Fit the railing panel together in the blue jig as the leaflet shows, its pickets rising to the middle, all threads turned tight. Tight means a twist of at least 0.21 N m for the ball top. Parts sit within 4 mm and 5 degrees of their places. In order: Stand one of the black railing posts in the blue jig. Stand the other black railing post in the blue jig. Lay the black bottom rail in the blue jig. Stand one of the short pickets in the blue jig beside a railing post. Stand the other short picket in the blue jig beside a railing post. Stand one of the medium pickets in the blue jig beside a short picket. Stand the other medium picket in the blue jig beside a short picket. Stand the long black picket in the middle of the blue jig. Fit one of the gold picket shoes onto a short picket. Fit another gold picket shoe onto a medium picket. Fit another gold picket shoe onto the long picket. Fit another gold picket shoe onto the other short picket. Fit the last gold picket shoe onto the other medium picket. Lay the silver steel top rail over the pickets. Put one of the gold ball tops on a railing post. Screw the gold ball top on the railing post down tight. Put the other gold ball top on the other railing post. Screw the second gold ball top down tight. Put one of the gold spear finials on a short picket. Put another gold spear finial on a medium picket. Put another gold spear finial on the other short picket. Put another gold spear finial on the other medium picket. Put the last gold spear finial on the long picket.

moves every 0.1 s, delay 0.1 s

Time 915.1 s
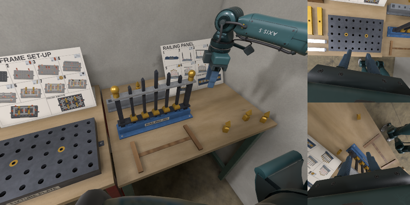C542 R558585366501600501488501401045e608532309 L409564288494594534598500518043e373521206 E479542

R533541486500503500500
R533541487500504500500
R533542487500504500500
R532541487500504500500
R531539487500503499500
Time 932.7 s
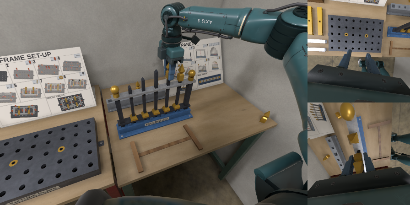C542 R518582375502600501536500407034e575525326 L409563288494594534598500518043e373521206 E479542

R500498500
R500487500
R499473500
R499462500
R499459499
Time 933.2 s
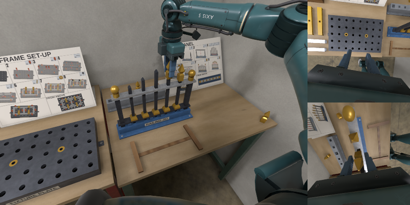C542 R518576375502600501536500407034e574523326 L409563288494594534598500518043e373521206 E479542

R499465499
R499474500
R500486500
R500495500
hold
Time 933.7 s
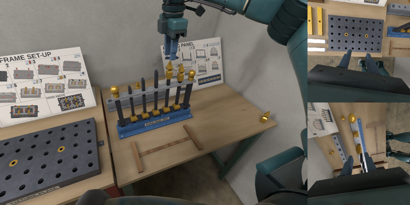C542 R517560375502600501536500407034e572516325 L409563288494594534598500518043e373521206 E479542

hold
R500498500e499494499 L500498500
R500492500e499488499 L500491500e500491500
R500483500e499482500 L500483500e500483500
R500477500e499479500 L500477500e500479500
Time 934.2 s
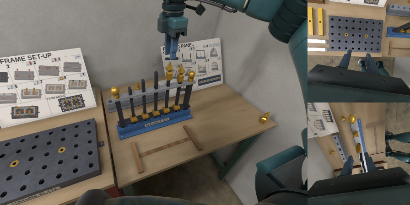C542 R517559375502600501536500407034e571516324 L410563288494594534598500518043e373522206 E479542

R500475500e499478500 L500475500e500479500
R500477500e499479500 L500477500e500479500
R500480500e500480500 L500480500e500480500
R500485500e501482501 L500485500e500482500
R500492500e501488501 L500493500e499487500
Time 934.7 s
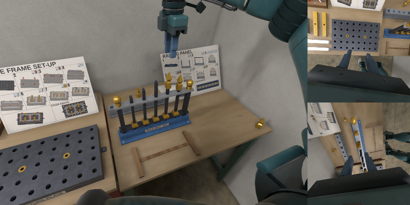C542 R517558375502600501536500407034e571516324 L410562288494594534598500518043e373522206 E479542

hold
L500500500
hold
hold
R512506499500500500509
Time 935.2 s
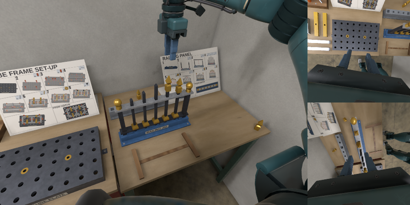C542 R517560375502600501536500407034e571516324 L410564288494594534598500518043e373521206 E479542

R526514498
R538520497
R544523495
R546525494
R547526495
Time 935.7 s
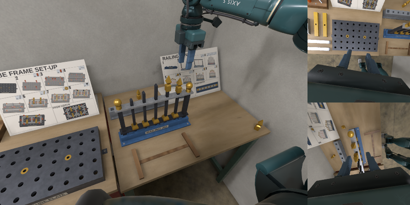C542 R534569373502600501536500407043e585520321 L409564288494594534598500518043e373521206 E479542

R547525495
R547525495
R547525495
R547526495
R546525496
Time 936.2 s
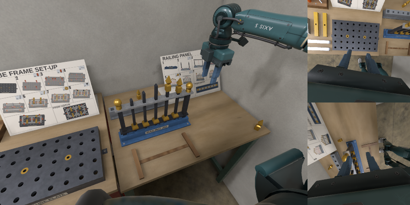C542 R559583370502600500536500407043e604529312 L409563288494594534598500518043e373521206 E479542

R547525495
R547525495
R547526495
R547526495
R547525495
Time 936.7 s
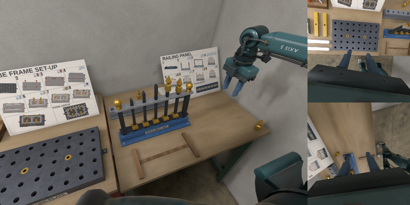C542 R584596368502600500537499407043e615536301 L409563288494594534598500518043e373521206 E479542

R547525495
R547525495
R547525495
R546525496
R547526495
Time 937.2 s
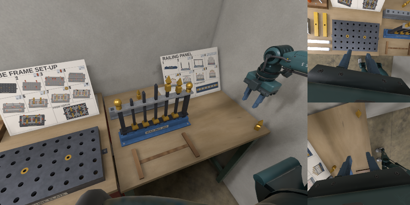C542 R610610365502600499537499407043e621541293 L409563288494594534598500518043e373521206 E479542

R546527495
R542530496
R537533497501499498500
R528531499505491493500
R520526501510483487500
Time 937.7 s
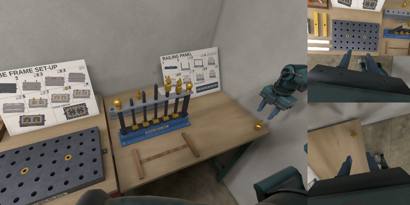C542 R632626363504600500539499408043e621543293 L410563288494594534598500518043e373521206 E479542

R514523502512478484500
R510522504513477483500
R507523504513478483500
R504522504513479485500
R502518503510483488500
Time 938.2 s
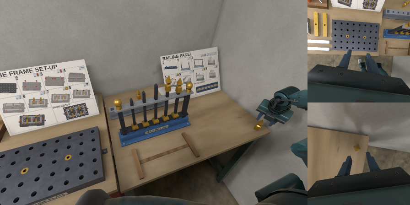C542 R638639364526592528572501431043e624545288 L410563288494594534598500518043e373521206 E479542

R501512503507488491500
R500506502504493496500
R500502501
hold
R500500500
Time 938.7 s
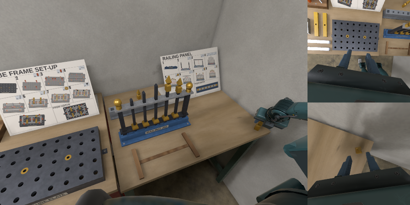C542 R638644365528587541583500443043e624546287 L410563288494594534598500518043e373521206 E479542

R500502501
R503510504499501499500
R506520507
R507524510
R508524510
R507521509
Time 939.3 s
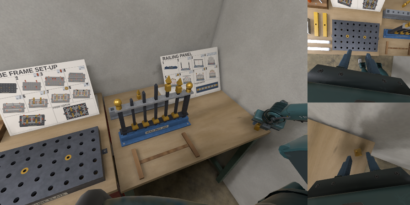C542 R640651368530587540582498443043e620549294 L410563288494594534598500518043e373521206 E479542

R506517508
R504510506
hold
R500500500
hold
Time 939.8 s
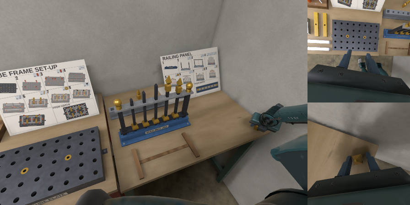C542 R643659371530587540582498443043e615555300 L410563288494594534598500518043e373521206 E479542

hold
R500500500500500500460
R500500500500500500460
R500500500500500500460
R500500500500500500466
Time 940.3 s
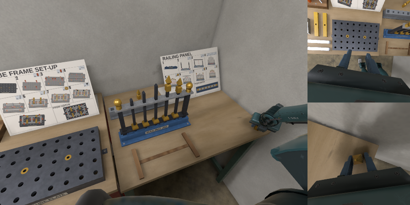C542 R643658371530587540582498443029e615554300 L410563288494594534598500518043e373521206 E479542

hold
hold
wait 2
R500487500
R498474500
R489470501500499500500
